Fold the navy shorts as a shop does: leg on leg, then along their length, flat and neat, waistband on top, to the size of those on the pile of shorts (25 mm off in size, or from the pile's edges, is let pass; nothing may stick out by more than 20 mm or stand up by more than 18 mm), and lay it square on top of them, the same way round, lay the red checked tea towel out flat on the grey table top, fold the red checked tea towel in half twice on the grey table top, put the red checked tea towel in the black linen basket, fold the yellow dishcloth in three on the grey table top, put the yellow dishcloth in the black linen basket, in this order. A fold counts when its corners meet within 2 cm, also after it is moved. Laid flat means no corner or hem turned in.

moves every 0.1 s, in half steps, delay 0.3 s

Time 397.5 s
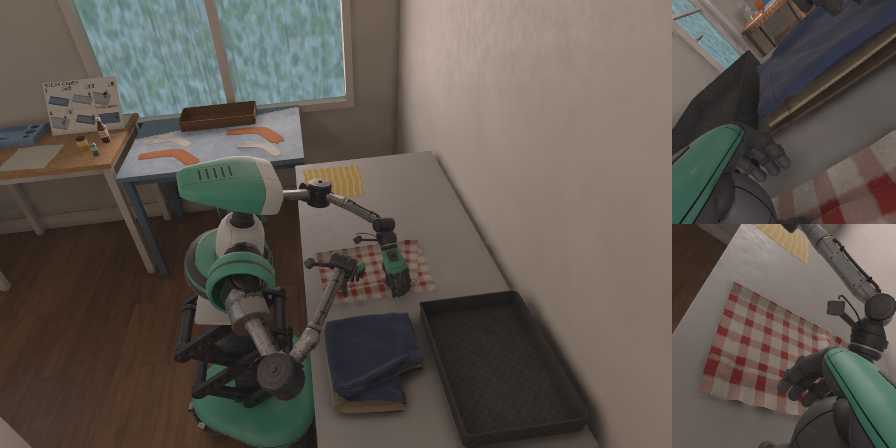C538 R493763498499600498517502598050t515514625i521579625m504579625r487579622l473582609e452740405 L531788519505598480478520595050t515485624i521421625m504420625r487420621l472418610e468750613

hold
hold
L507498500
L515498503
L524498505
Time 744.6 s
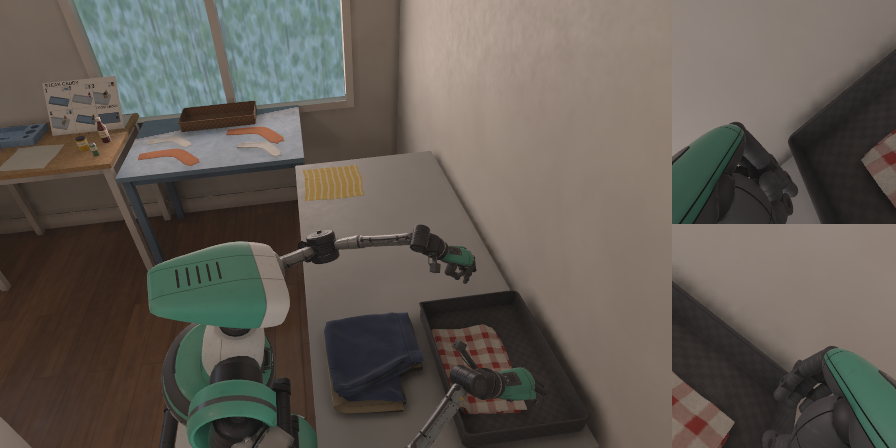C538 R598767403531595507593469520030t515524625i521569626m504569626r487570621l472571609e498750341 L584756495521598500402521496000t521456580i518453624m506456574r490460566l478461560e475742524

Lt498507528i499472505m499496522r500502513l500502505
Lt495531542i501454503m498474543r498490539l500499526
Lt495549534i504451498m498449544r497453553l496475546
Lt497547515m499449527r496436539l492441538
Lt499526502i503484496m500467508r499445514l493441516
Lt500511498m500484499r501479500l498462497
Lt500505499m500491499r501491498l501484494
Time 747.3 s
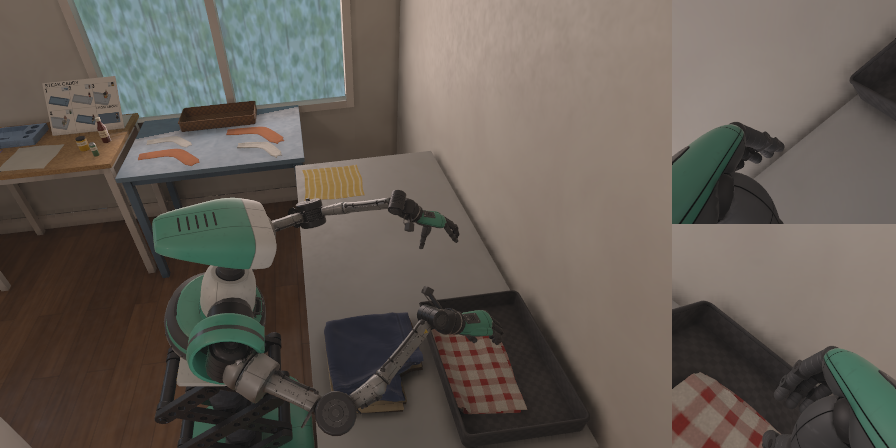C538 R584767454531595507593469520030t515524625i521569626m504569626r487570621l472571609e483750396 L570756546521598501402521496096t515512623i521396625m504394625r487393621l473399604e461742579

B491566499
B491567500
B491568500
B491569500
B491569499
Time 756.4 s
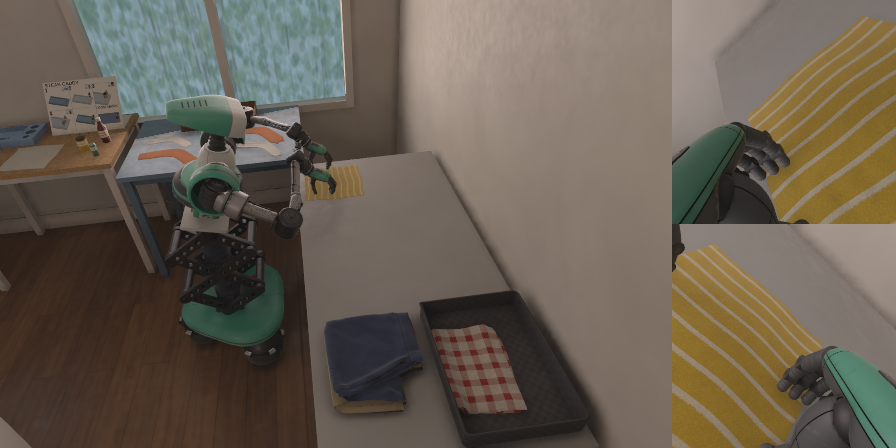C538 R468790672500600500598500522053t515513625i521581626m504581626r487582621l472584609e439763584 L464788723500600500400500496054t515488624i521419625m504418625r488418621l473416609e371742774

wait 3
R500500500 L500500500
R500504500 L500504500
R500506500 L500506500
R500508500 L498508499
R500506500 L498508499
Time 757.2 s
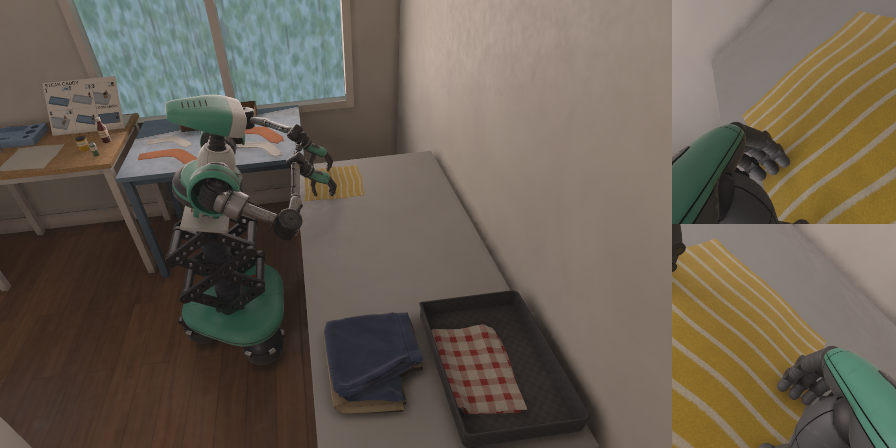C538 R468791672500600500598500522053t515513625i521581626m504581626r487582621l472584609e439764583 L464790723500600500400500497054t515488624i521419625m504418625r488418621l473416609e371742774

R500506500 L500508500
R498508499 L499508502
Rt501499499
Lm500500501
L500510500i501500500
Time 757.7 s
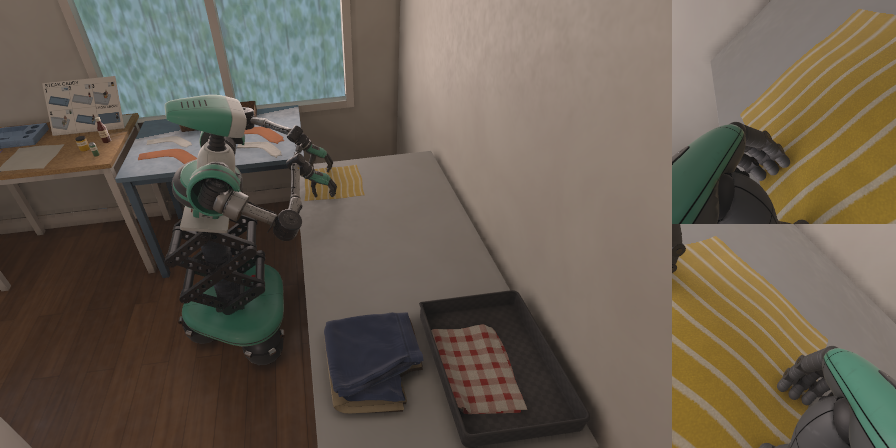C538 R468793672500600500598500522053t515513625i521581626m504581626r487582621l472584609e438765583 L464791723501600500400501497054t515488624i521419625m504419625r488418621l473416609e371743774

Lt500499500
Rm500501500 L499508502t500499500
Li500500501
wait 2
Rt500499501 Lt500499500
R500506500499500502500
R500508500t500501501i500499500r500496500l500496500 L499508502500500500500t500496500i500502499m500501500r500505500l500505500
Rt501509500i500495500m500498500r500494500l500494500 Lt501487499i500506499m500504499r500507500l500507500
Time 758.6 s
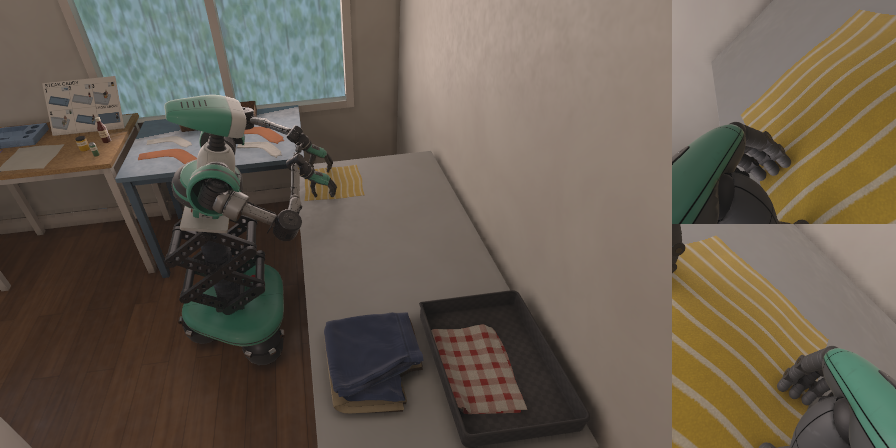C538 R468793672500600500598500522054t515513624i521581626m504581625r487582621l472584609e438765583 L464791723501600500400501497054t515488624i521419626m504419625r488418621l473416609e371743774

R500508500t501517498i500491499m500496500 Lt501479497i499511499m500506499
Rt502523496i499489498m500494499 Lt502478497i499510499m500507499r500504500l500504500
R503506500t502524494i499487498m500491499r500496500l500496500 Lt501483496i500510498m500507499r500505500l500505500
Rt501511497i500492499r500494500l500494500 Lt500494499i500507499m500506500r500507500l500507500
R498506499t499501500i500496500m500495500r500493500l500493500 L497508500t500500501i500504500l500505500
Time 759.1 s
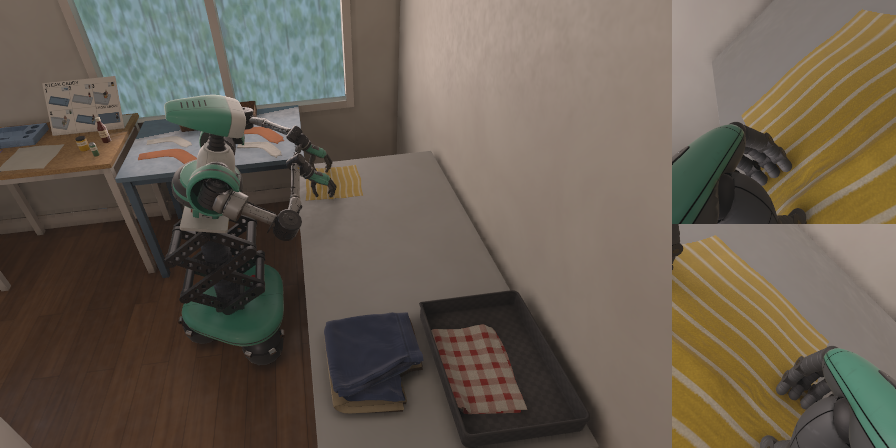C538 R467793672499600500598501522039t515523624i521574625m504579625r487576622l472578609e438765583 L464791723502600500400501497033t516474623i521426625m504424625r488424621l473422609e370743774

Rt499494503m500497501r500493500l500494500 Lt499508503i500498501m500500501r500501500l499500500
Rt499494503i500500501r500496500 Lt499512503i500496501r500498500l500498500
R500508500500500500500t499492502i500502501m500500501r500501500l501500500 Lt499512502i500496501m500498501r500497500l500497500
Rt499493502i500504501m500502501r500501500 Lt499508502i500499501m500501501r500501500l500501500
Rt499489502i500504501m500500501r500502500l500502500 Lt500501501i500499501m500499501r500505500l500505500
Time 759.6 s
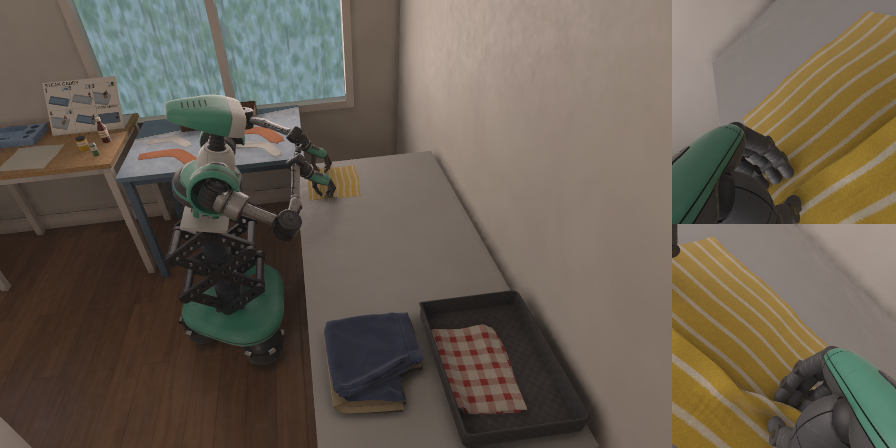C538 R468793672500600500598500522018t516535622i521566624m504570624r487567622l472570609e438765583 L464792723502600500400502497020t516467622i521433624m504430624r488431621l472428609e370743774

Rt499494502i500500501m500497501r500499500l500499500 L499510502500500500500t501491499i500503500m500501500
R498508499500500500500t500503500i500497500m500499500r500497500l500497500 Lt502481495i500509498m500504499
Rt501515496i500491498m500497499r500496500l500496500 L499510502t503474490i499514496m500507498r500502500l500502500
R500508500498500499500t503525491i500486496m500494498r500496500l500496500 L499508502500498500500t502479491i499512496m500507498r500502500l500503500
Rt503522491i499487496m500494498 Lt501488495i500508498m500505499r500503500l500504500
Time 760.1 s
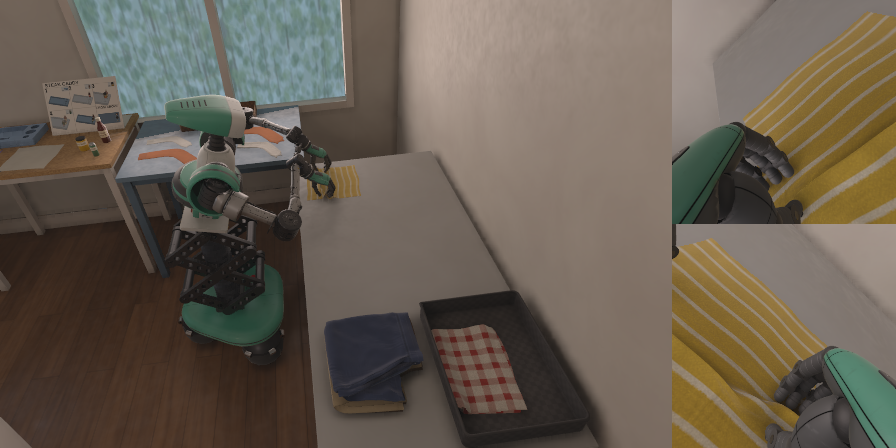C538 R468793672501600501598499522023t515530623i521567625m504568625r487568622l472570609e438765583 L464791723503600500400503497021t515468623i521433625m504431625r488433621l472431609e370742774

R498506499t502514494m500495499r500497500l500497500 Li500509498r500503500
R498506499500500500500i499491497m500496499r500497500l500497500 L500506503502500501500t501489495m500504499r500503500l500502500
Rt501512495i500490497r500497500 L500508503501500498500t501488494i499511497m500505499r500503500l500502500
R501508498500500500500i500489497m500496500l500498500 Lt501487494l500502500
Rt502513494i500488496r500498500l500498500 Li499512496r500502500l500502500
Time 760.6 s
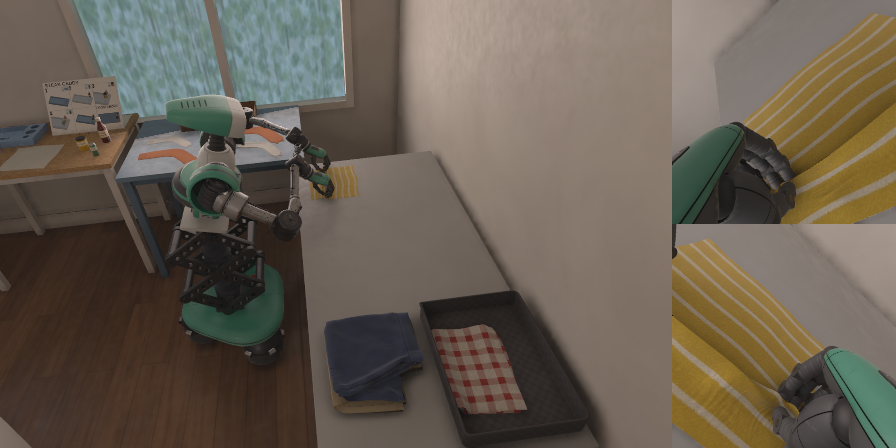C538 R468793672502600500598498522000t516547619i520560623m504562623r487562622l472564609e438765583 L464792723503600499400503496000t517453619i521439624m504438623r488437621l472436609e370742774

Rm500496499r500498500l500498500 L500510503t501486494m500504499r500502500l501502500
Rt501514494i499487496m500496499r500498500l500498500
hold
Rm500495499r500499500 Lt502486493i500513496m501505498r500501500l500501500
Rt502515492i500486495r500498500l500498500
Rt502516492m501495498
Lt501485493
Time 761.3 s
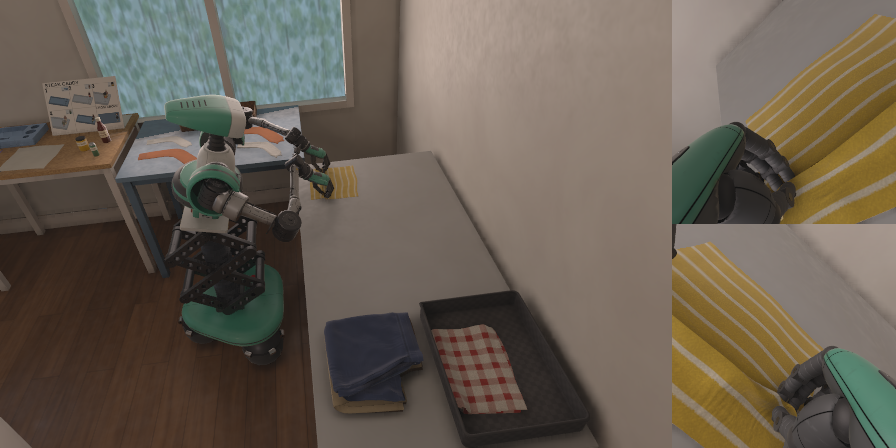C538 R468793672503600501597497522000t517547620i521560625m504560624r487558622l472560609e438766583 L464792723505600500400505496000t517453620i520439624m504439624r488442621l473440609e369742775

R500510500i499486495m500495498 L500510503m500505498
hold
Li500514495m500506498r500501500l500501500
hold
Rt501515493 Lt501486494i499513496
R498510499t500506498i499491498m501498500r500502500l500502500 L499508502t500495498i499509498m500503499r500498500l500498500
R497510500t498490503i499500500m500503501r500506500l500506500 Lt498510503i499501500m500498501r500494500l500494500
R497508500t498483504i499504500m500505501r500508500l500507500 Lt498517504i500498500m500496501r500493500l500493500
Rt498483503m500505501l500506500 L498508503500500503500t498519504i500495501m500495501r500494500l500494500
R496506499t499483503i500508501m500508502r500505500l500506500 L496506502t499515502i500492501m500493501r500495500l500496500
R494506498t499484502i500506501l500504500 L494506501500500503500t499514502i500493501m500494501l500497500
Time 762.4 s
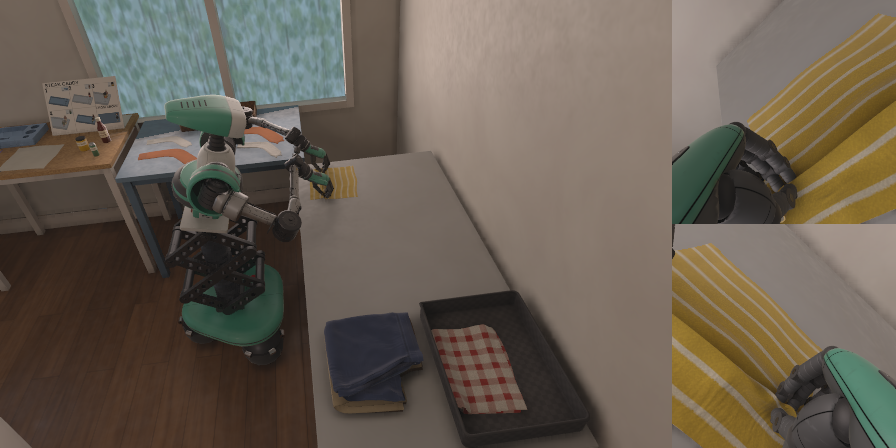C538 R467793672503600501597497522006t516540622i521560625m504560624r487562622l472563609e438766583 L464792723505600500400505496006t516460622i521440624m504439624r488438621l472436609e369742775

R493508500t499483502i500507501m500508501r500505500l500505500 L493508500500500503500t499515501i500492500m500495500r500496500l500496500
R493508500t499485501i500503500m500506500 L493508500500500503500t500514502i500494500r500497500l500496500
R493508500499500502500t500484501i500503500m500508500r500505500l500504500 L493508500t500515501m500496500r500496500l500495500
R493506500t500486501i500503500m500504500r500504500l500504500 L492508501t501515501i500498500m500496500r500495500l500495500
R491506499499500502500t500487501i500504500r500504500l500505500 L492508501t501514501m500496500l500496500
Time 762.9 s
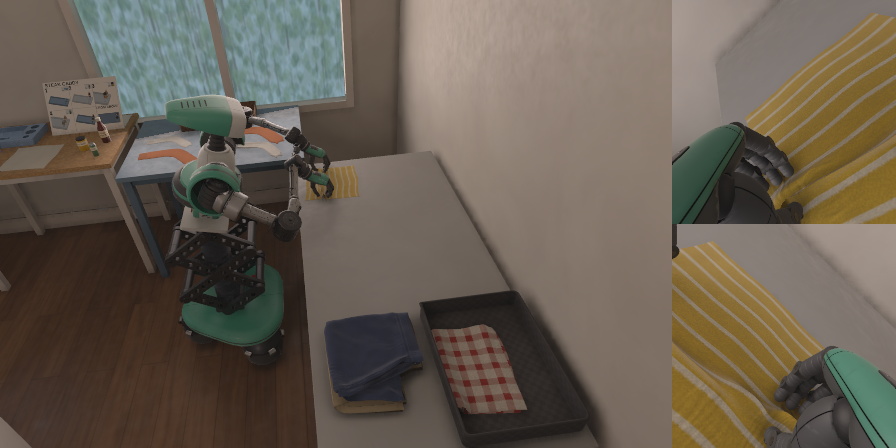C538 R467793672503600501598497522029t515526624i521569626m504570626r487568622l472570609e438766583 L463791723504600500400504496028t514473623i521430625m504431625r488432621l472430609e369742775

R493508500t500488500i500505500m500502500r500505500l500505500 L492506501t501513500i500497500m500495500r500495500l500495500
R493506500499500502500r500504500l501504500 L493506500500500503500t501510500i500497500
R493506500t501492499i500505500m500504500r500505500l501505500 L494508501t501509500i500495500m500496500r500495500l500495500
R493506500t501495499 L494506501t500505500m500497500
R494504498500500500500t501495499i500505499m500506499r500505500l500505500 L492506501t500505500i500494500m500494500r500495500l500495500
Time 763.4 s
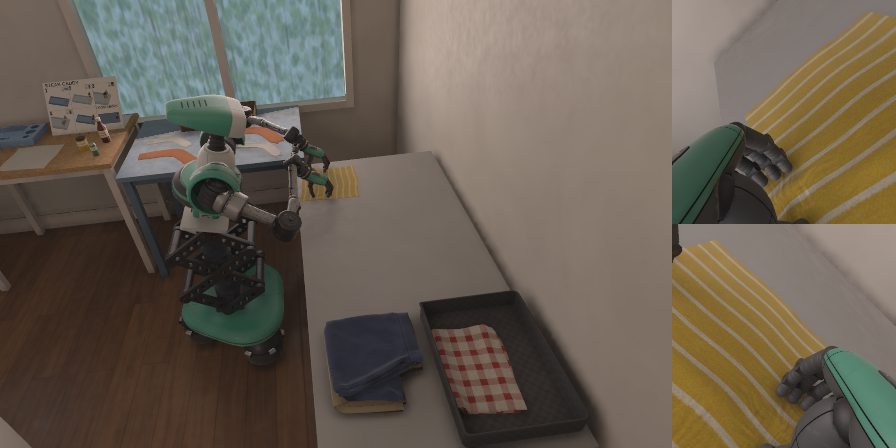C538 R465793671501600500598499522052t515510624i521575626m504576626r487576622l472578610e438766583 L461791723502600500400502497050t515490624i521425625m504424625r488424622l472422609e368741775

R493504500t500496500i500503500m500506500 L492506501i500496500
R493504500t500496500i500503500m500507500r500503500l500503500 L493506500i500497500m500494500r500497500l500497500
R493506500t500496500i500499500m500503500l500501500 L493506500t500502500m500496500r500498500
R494506498t500505501i500497500m500498500r500495500l500494500 L493506500t500498500i500502500m501500500r500502500l500503500
R496504499499500502500t500511501i500494500m500495500r500493500l500492500 L494506501499500502500t500490500i500505500m500504500r500506500l501507500
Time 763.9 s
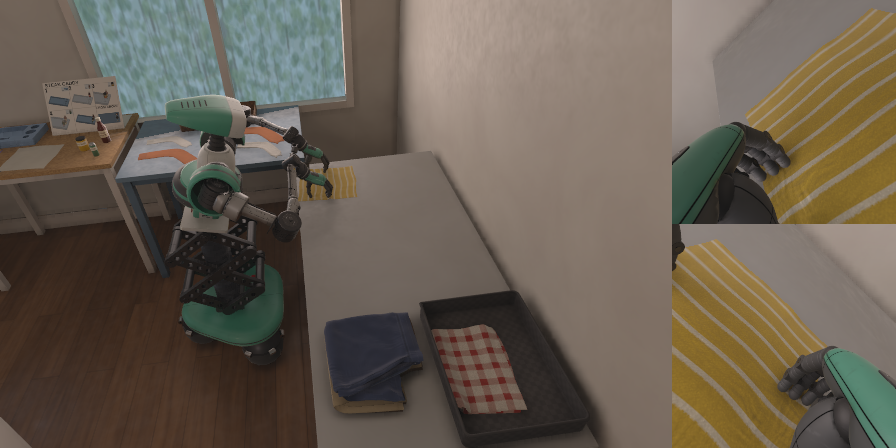C538 R463793671501600500598499522061t515506624i521581625m504582625r487582622l473584610e438766583 L460791723502600500400502497061t515494624i521418625m504418625r487418622l472416609e367740775

R496506499t500517499i500492499m500494499 Lt501483499i500508499m500506499
R500506500t500514499m500495499r500496500l500497500 Lt501483499i500508499m500506499r500504500l500504500
Rt500508499i500495499m500495500r500495500l500495500 Lt501489499m500505500r500505500l500504500
Rt500502500i500497500m500495500r500494500l500494500 Lt500496500i500503500m500505500r500506500l500506500
Rt500499501m500496501r500494500l500494500 Lt500501501m500504501r500506500l500506500
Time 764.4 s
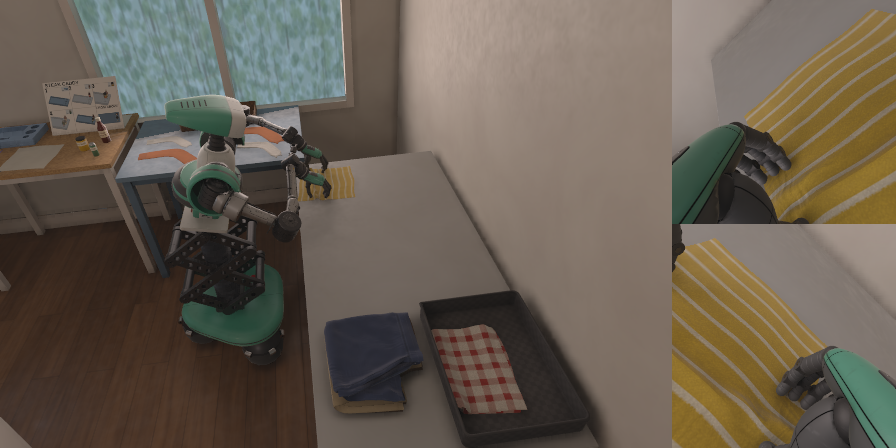C538 R462793671500600500598500522041t515519624i521573625m504577624r487575622l473577610e438767583 L459791722501600499400501497042t515481624i521426625m504422624r487423622l473422609e366740775

Rr500496500 Lt500501501i500502501m500503501r500505500l500505500
Rt500501500i500499500m500498500r500497500l500497500 Li500502500m500503500r500504500
Lm500502500r500502500
Rt500497500i500503501m500503500r500504500l500504500 Lt500504500i500497500m500497500r500496500l500496500
Rt500492501i500510501m500509501r500511500l500513500 Lt500509501i500490501m500491501r500489500l500489500
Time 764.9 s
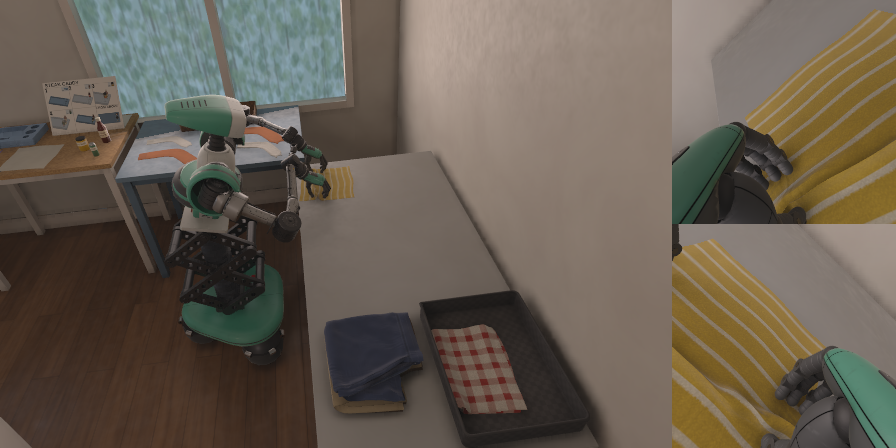C538 R462793671500600500598500522036t515521624i521570625m504572625r487568622l472570610e438767583 L459791722501600500400501497034t516477624i521429625m504427625r487431622l472429609e366739775

Rt500490501i500513501m500512501r500514500l500516500 Lt499512501i500487501m500489501r500488500l500485500
Rt500489501i500512500m500510500r500512500 Lt500512500i500489500m500490500r500489500
Rt500491500i500506500m500507500l500505499 Lt500511500m500493500r500493500
Rt500492500i500501500m500505500 Lt500508500i500498500m500495500
Rm500501500 Lt500506500i500501500
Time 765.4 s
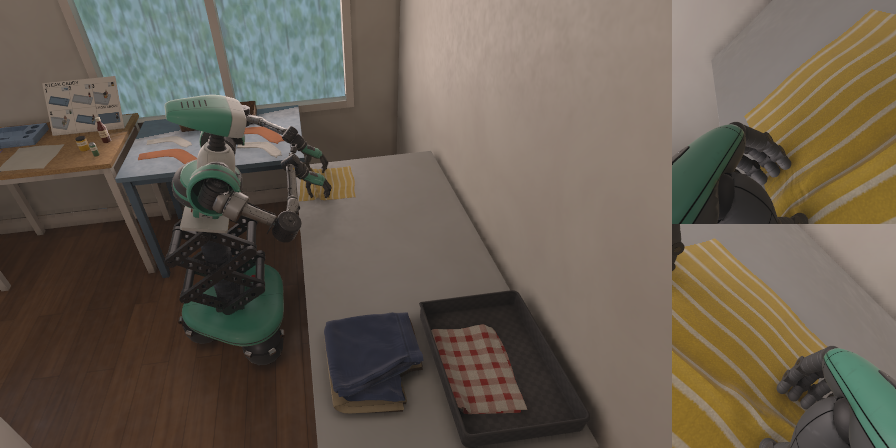C538 R462793671500600500598500522053t515514624i521582626m504582625r487581622l472584610e438766583 L459791722501600500400501497052t515486624i521418626m504418625r487420622l472415610e366739775

Rt500494500i500501500m500502500r500502500l500502500 Lt500506500i500499500m500496500r500498500l500498500
R500504500t500494500 L499504502
R500502500t500493500i500503500m500504501r500503500l501500501 Lt500507500i500497500m499494500r500496500l500497500
Rl501501500 Lr500497500
Rt499493500i500503500m500505501r500503500l501501500 L499502502t500507499i500496500m500494500r500496500l500497499
Rm500505500l500503499
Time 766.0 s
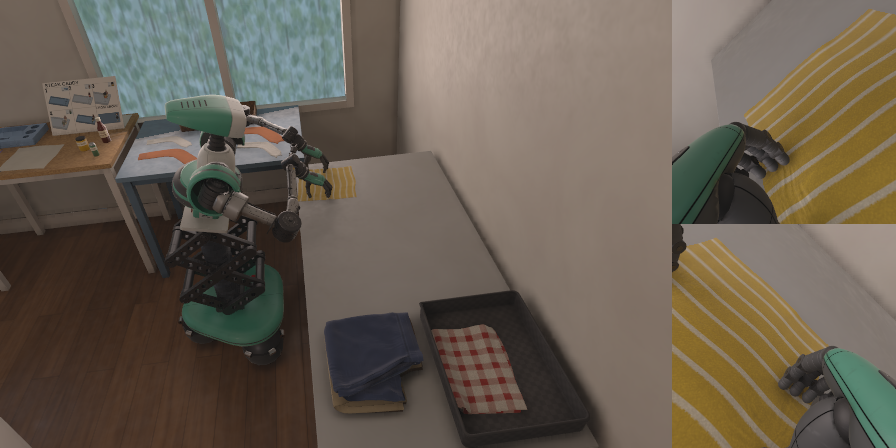C538 R462793671500600500598500521063t515507624i521585626m504585625r487585622l472587609e438766583 L459791722501600499400501497064t515493624i521415625m504413625r487415622l472412609e366739775

Ri500503500m500506500r500503500l499504499 Lt500506499i500496500m500495500r500496500l500496499
R502500501t500498500 Lt500499500
Rt500505500i500498500m500498500r500496500l500496500 L500504500t500497501
R500502500t501512501i500494500m500495500r500494500l500493501 Lm500499501
R500502500t501522500i500489500m500492500 L500502500t500497501
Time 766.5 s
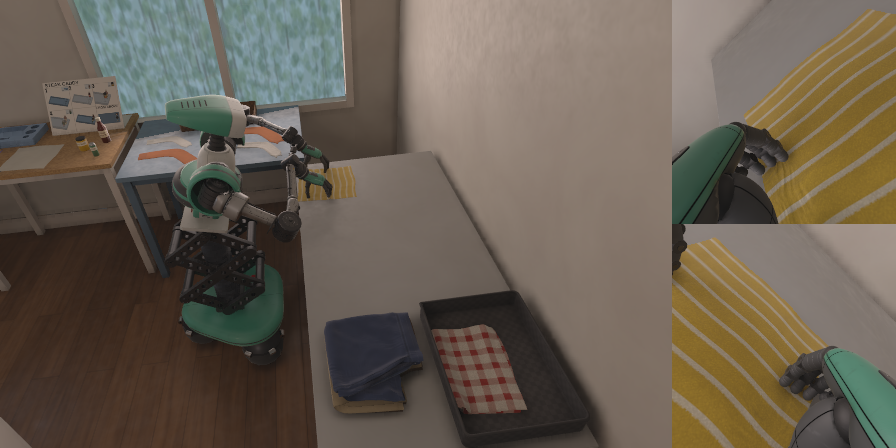C538 R462793671500600500598500522073t515501624i521588626m504589625r487588622l473590609e438766583 L459791723501600500400501497077t515501624i521411625m504407625r487410622l472408608e366739775

Rt501522498i500489499m500492499r500496500l500497500 Lm500499501
Rt501513498m500493499r500495500l500496500 Lt500495500i500502500m500501500r500505500l500503501
Rt500488500i500508500m500503500r500503500l500504500 Lt500490500i500505500m500503500
Rt499477501i500513501m500509501r500508500l501506500 Lt501485500i500507500m500504500
Rt499476500l501505500 L500502500t501488500i500506500m500505500r500503500l500501500
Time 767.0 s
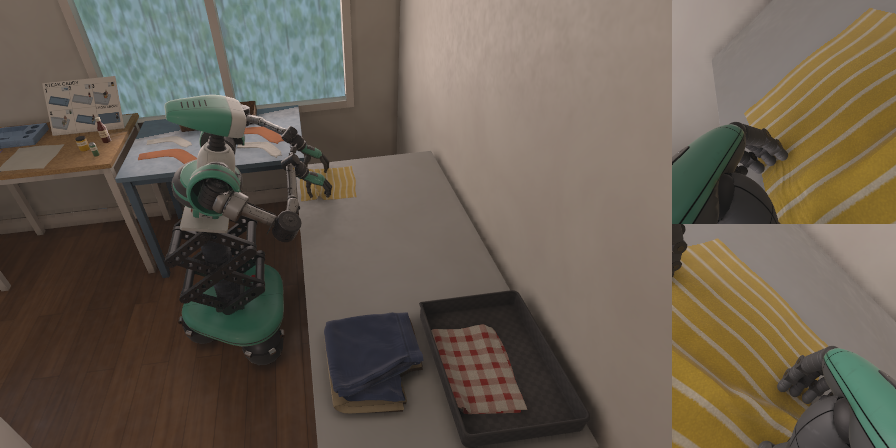C538 R462793671500600500598500522043t516522624i521577625m504582625r487583622l472584609e438766583 L459791723502600500400502497076t515499625i521409625m504406625r487408622l472408608e366739775

Rt500483498m500504500l500503499 Lt500493500i500504500m500505500r500505500l500503499
Rt500490498l500503499 Lt500498500i500503500m500505500r500507500l500505499
Rt500499500i500502500m500502500r500502500 Lm500504500r500505500l500503499
Rt500509502i500500499m500499500r500496500l500498500 L500504500t500503500i500498500m501500500r500498500l499497500
Rt500505501i500502499m500502500r500499500l500497500 L500506500t500510500i500492500m500495500r500491500l499490499
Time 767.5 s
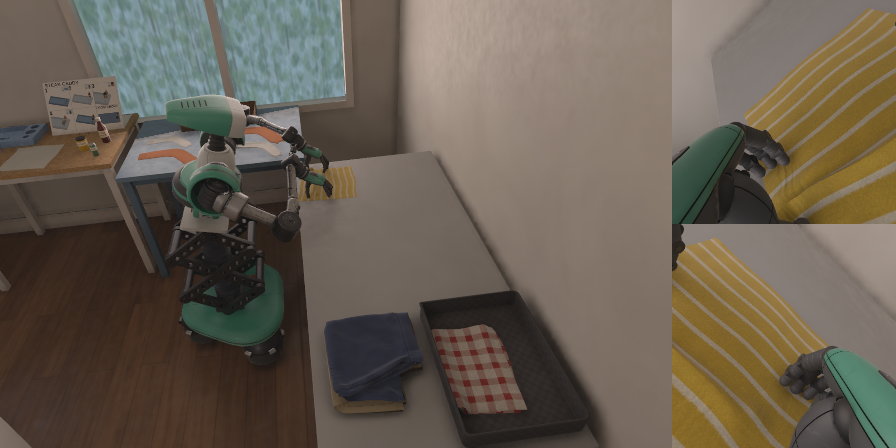C538 R462793671500600500598500522075t515498624i521589626m504588625r487589622l473589609e438766583 L459791723501600500400501497057t515486624i521417625m504411625r487415622l473414610e366739775

Rt500504501i500501500m500499500l500501500 Lt500513500i500489500m500493500r500488500l500490498
Rt500509501i500497501m500497500r500496500l499498500 Lt500513500m500494500r500491500l501495499
Rt501515501i500493501m500495500l500497500 Lt500510499m500496500l500496499
Rt501515500i500493500m500495500l500496500 Lt500506499m500497500
Rt500498499i500503499m500504500r500503500l500502499
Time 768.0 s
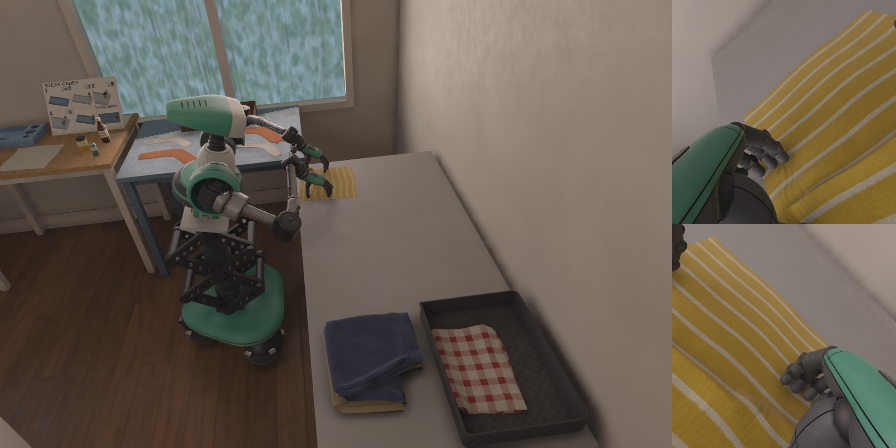C538 R462793671500600500598500522075t515500624i521591625m504589625r487588622l473589609e438766583 L459791722501600500400501497068t515493625i521411626m504410625r487411622l472409608e366739775

Rt500491499i500507499m500507500r500508500l499510497 Lt500503500i500498500m500496501r500499500l500498499
Rt500488499
Rt500491499i500503500 Lt500501500i500499500
hold
Rt500498500 L502502501t500497501m500499500r500502500l499500500
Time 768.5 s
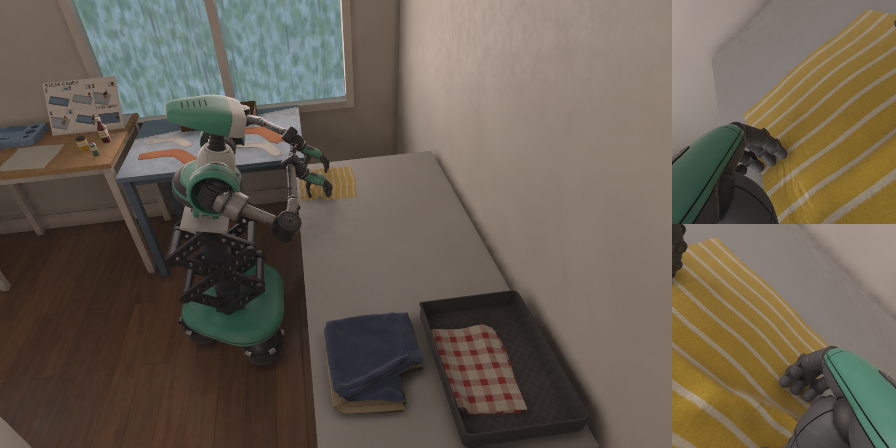C538 R462793671500600500598500522070t515505624i521590625m504590625r487590622l473587610e438766583 L459791722502600500400502497082t515503624i521406626m504406625r487406622l473406608e366739775

Rt500503500 Lt500492501i500503500m500502500r500505500l500503501
R503500500t500504501m500501501 Lt500489501i500505500m500503500
Lt500489501m500503500
Lt501493500i500503500m500503500r500503500l499499500
Rt500502500m500501500 Lt501497500m500503500r500504500l499500500
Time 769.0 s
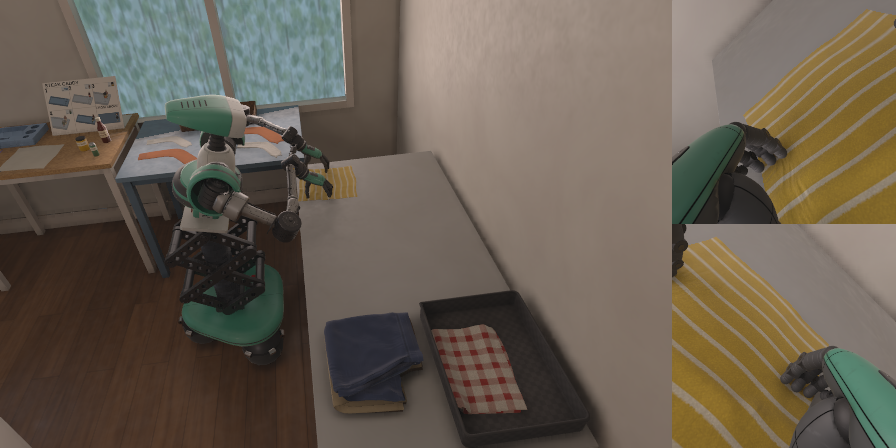C538 R462793671500600500598500522078t515499624i521592625m504591625r487592622l473591608e438767583 L459791723502600500400502497080t515502625i521406625m504405625r487408622l473409609e366739775

Lt501499500l499501500
Li500501500m500503500r500503500l500502500
Lr500502500
Rt500503500i500498500m500499500r500496500l500498501 Lt500495500i500503500m500503500
R500498500t500510501i500494501m500497500r500494500l500496501 L500500500r500501500l500501500
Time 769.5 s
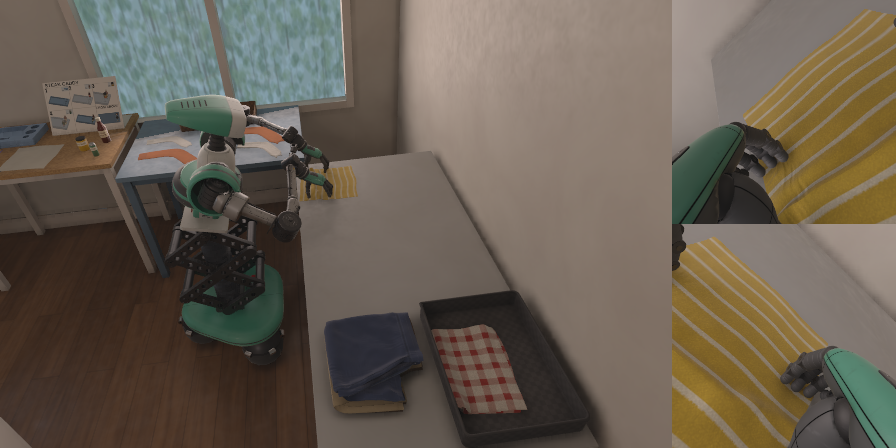C538 R463793671500600500598500522074t515502624i521592625m504591625r487592622l473592608e438766583 L459791723501600500400501497069t515494625i521411625m504409625r487414622l472412610e366739775

R500496500t501517500i500491501m500495500 L500496500m500502500r500501500
R499492502501500498500i500492500r500496500l500497500 L500492500501498498500i500502500m500503500r500503500l500503500
R499488502t500493499i500503499m500501500r500503500l500504499 L500488500r500503500
R500488500501500498500m500502500 L500488500t500506499i500496500m500497500r500494500l500495499
R500492500t499488500 L498492499r500492500
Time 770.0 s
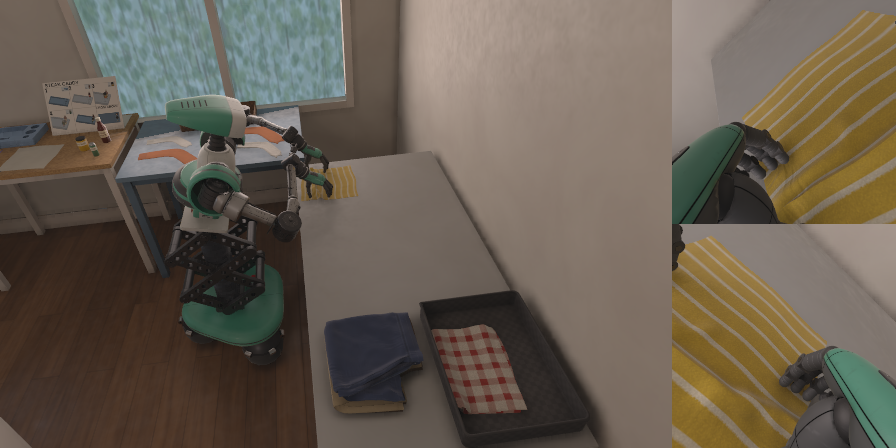C538 R463793671500600500598500522061t515511625i521586626m504589625r487587622l473588609e438766583 L459791723501600500400501497062t515490625i521414625m504412625r487416622l472415610e366739775

Lt500505500m500497500
hold
Rt500501500i500498500m500499500 Lt500498500m500501500l500499500
Rt500507500i500493500m500494500r500494500l500494501 Lt500492500i500506500m500506500r500506500l500508501
Rt500512500i500487500m500488500r500489500l500489501 Lt500488500i500511500m500512500r500511500l500514501
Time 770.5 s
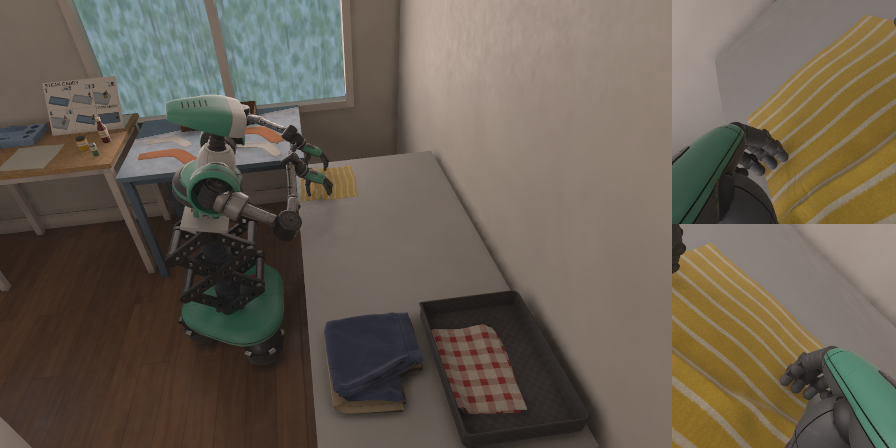C538 R463790671501600500598499522070t515504624i521589625m504589625r487589622l473592608e438766583 L459789723502600500400502496070t515496624i521411625m504411625r487410622l472411609e366739775

Rt500511500i500487500m500488500r500488500l500488500 Lt500488500i500511500m500512500r500511500
Rt500510500i500488500m500488500r500488500l500490500 Lt500490500i500512500m500512500r500512500l500510499
Rt500510500i500496500m500495500r500495500l500495500 Lt500491500i500510500m500505500r500510500l500503500
Ri500496500m500495500r500494500l500495500 Lt500498500i500506500m500505500r500506500l500503500
Rt500503500m500496500l500496500 Lt500497500i500503500m500504500r500503500
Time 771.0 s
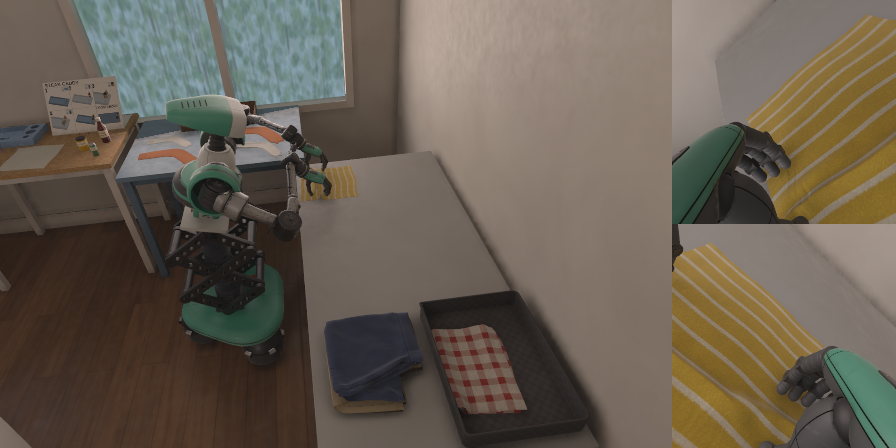C538 R463790671501600500598499522043t515517625i521573625m504575625r487576622l473578609e438766583 L459789723502600500400502496043t515482624i521423626m504425625r487423622l472425609e366739775

Rt500502499m500498499 Lt500498500i500502500m500501500
R500500500t501510498i500494499m500496499 L500502500t501488497i500507498m500502499r500501500
R500504500t500504499i500499500m500499500 L500504500t500497500i500502500m500501500
R500506500t501508499i500497500m500497500 L500506500t500501500i500499500
R500506500t499495501i500503501m500501501 L498506499
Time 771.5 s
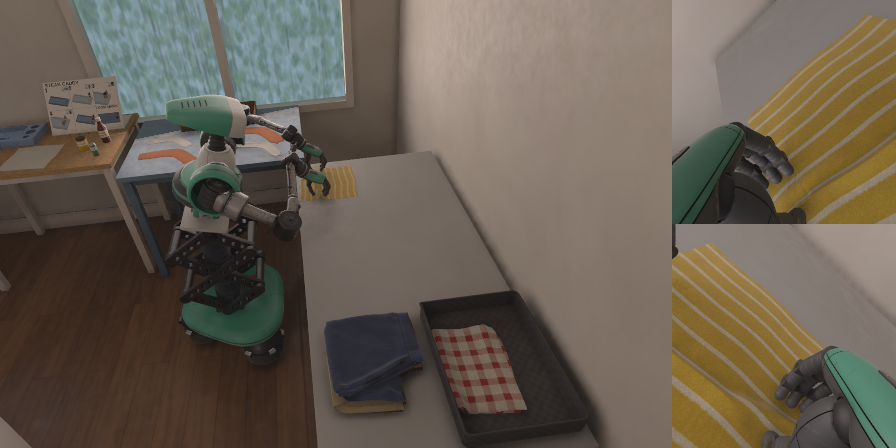C538 R463790671501600500598499522031t515524624i521569625m504570625r487570622l473572609e438766583 L459789723502600500400502496031t515477625i521431625m504429625r487429622l472428609e366739775

R500506500m500501500 L498506499i500498500
R500506500i500502500 L500506500
R500506500 L500508500
R500506500t500499500 L500508500
R500506500 L500506500
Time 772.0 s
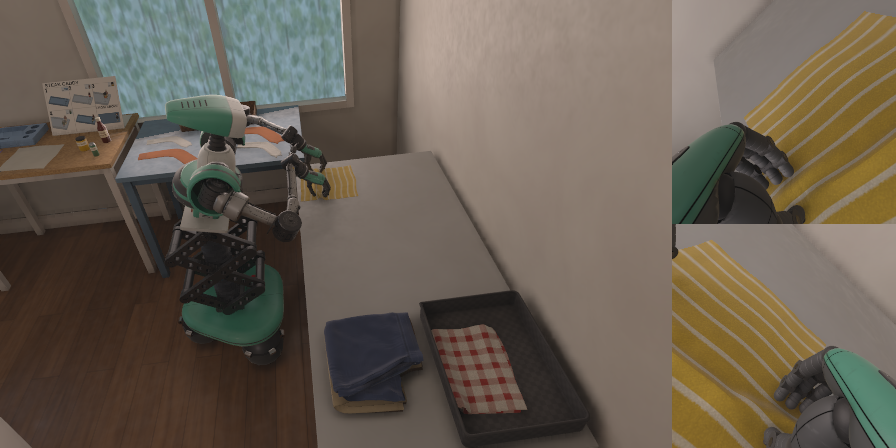C538 R463792671501600500598499522028t515526624i521569626m504569625r487570622l473572609e438766583 L459791722502600500400502496029t515475624i521431625m504431625r487430622l472428609e366739775

R500506500
R500506500
L500508500t501501501
hold
Rt501498501
hold
Lt501502501
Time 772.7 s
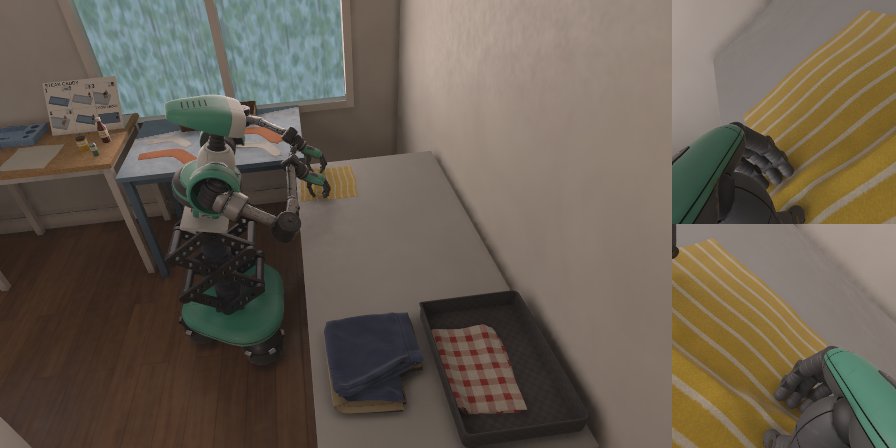C538 R463793671501600501598499521029t515525624i521569625m504569625r487570622l473572609e437767583 L459791722502600500400502496029t514475624i521431625m504431625r487430622l472428609e366740775

hold
Rt501497501
R502506501499500502500t500498500r500499500 L502506501499500502500t502500500r500501500
Rt500503500i500499500r500495500l500495500 Lt501497500r500505500l500505500
R500506500t501510498i500495499m500498500r500494500l500494500 Lt501492498i500503499m500502499r500506500l500506500
Rt502520495i500490498m500495499 Lt502482495i500508498m500504499
Rt503528490i500486496m500492498r500497500l500497500 L500504500t503474491i500513497m500507498
Rt502522491i500488496m500492498r500497500l500497500 L500504500t503477491i500512497m500507498
Rt501513495i499491498m500494499r500497500l500497500 Li499509498m500505499r500502500l500502500
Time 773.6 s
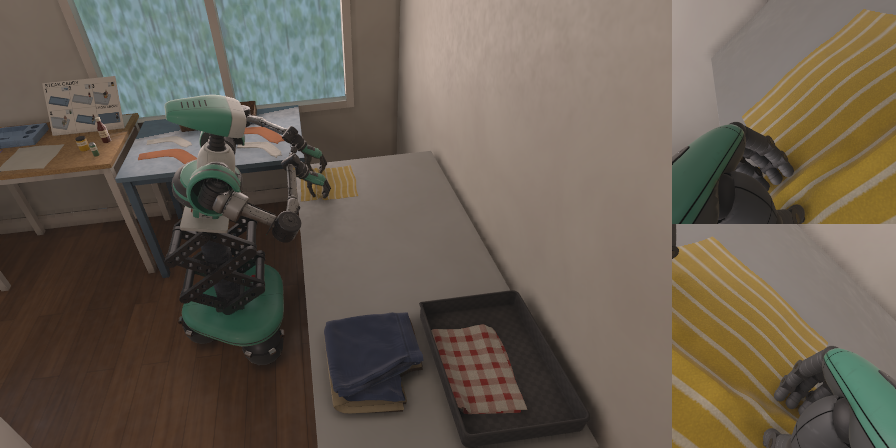C538 R462793671500600500598500521022t515531623i521566625m504568625r487565622l473567609e437767583 L459791722501600500400501496023t515470624i521432625m504432625r487435622l472433609e367740775

Ri499491497r500497500l500497500 L499504502i499508498m500504500r500503500l500503500
R500504500t501511495i499489497m500495499r500497500l500497500 Lt501489495i499510497m500504499r500503500l500504500
R500506500t501513494i500488496m500494498r500496500l500496500 L499506502t501488495m500504499r500503500
R500506500500500500500 Lt501487495i500511497m500504499r500503500l501503500
Ri500487496 Lm500505499
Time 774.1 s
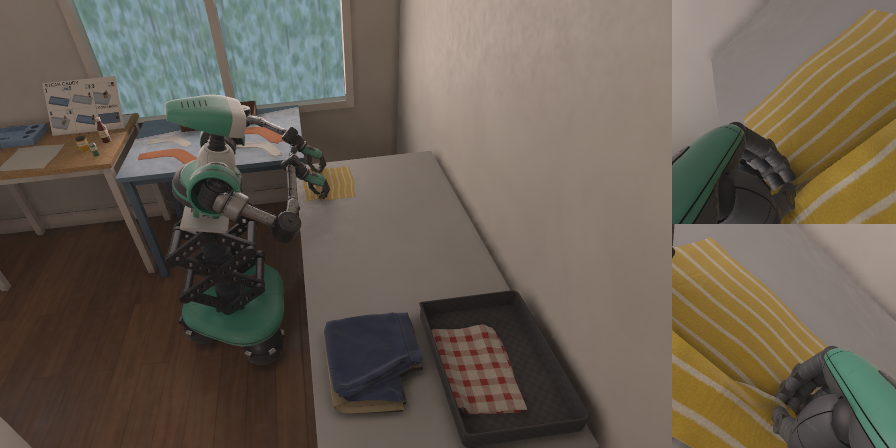C538 R463793671500600500598499521000t517546619i521560624m504561624r487561622l472563609e437767583 L459792722501600499400501496000t517454619i521440623m504439623r487438622l472435609e367740775

Rt501514494l500499500 L500508503500500500500t502486494l500502500
Rm501495499r500499500 L502508501i500513496m500506498r500502500l500502500
Rt501515493i499487495m501494498l500499500 L500506500502500501500t501485493
Ri499486495r500498500l500498500
Rt501516493m500493498 L500508500i499514495m501506498r500501500l500501500
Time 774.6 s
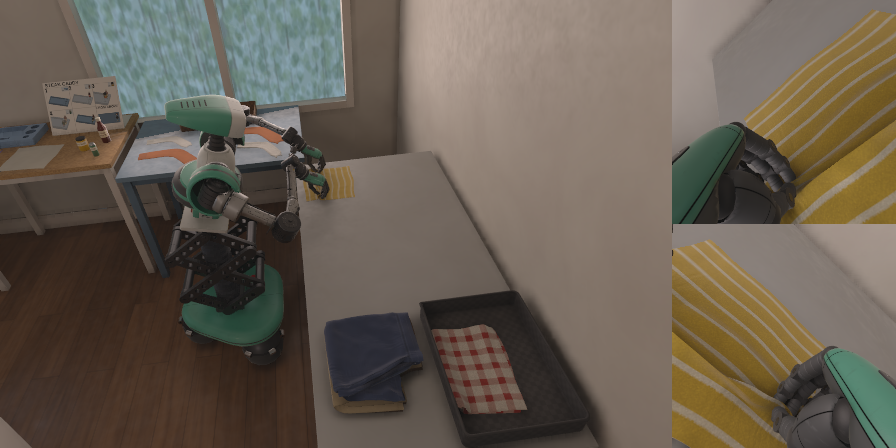C538 R463793671501600501598499521000t517546620i521559624m503559623r487557622l472559609e437767583 L459792722502600499400502496000t517454620i521440624m504440624r487441622l473440609e366740775

Lt501484492
R500506500 L500506500r500501500
Rt501516492i499484494m501493497r500499500l500499500 Ll500501500
hold
Rr500499500
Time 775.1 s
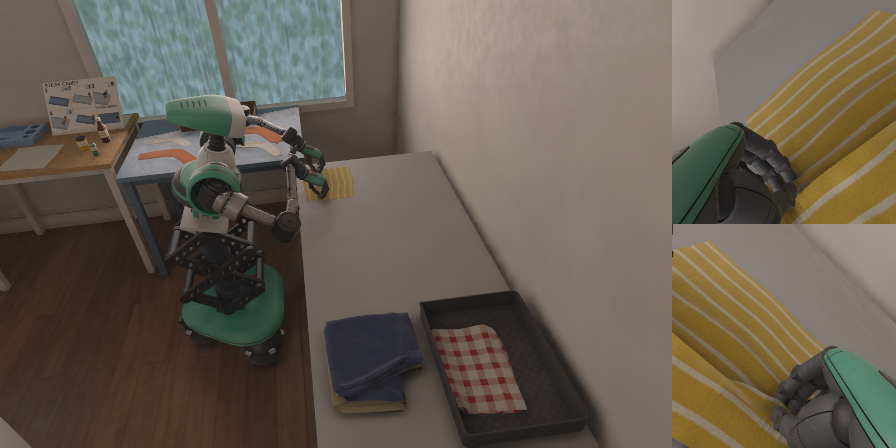C538 R463793671501600501598499521000t517547620i521560625m503558624r487555622l472557609e437767583 L459791722502600500400502496000t517454620i521440624m504442624r487444622l472442609e366740775

Rt501517492
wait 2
R502502501m501492497r500499500l500499500 L500502500
R502496501500500500500 L500496500
R502488501 L502488501
R502480501i499483494 L503482502t501484492i499515495m500505498r500501500
R504478501498500499500t501517491 L503478500
R507480500 L504480501t501484492
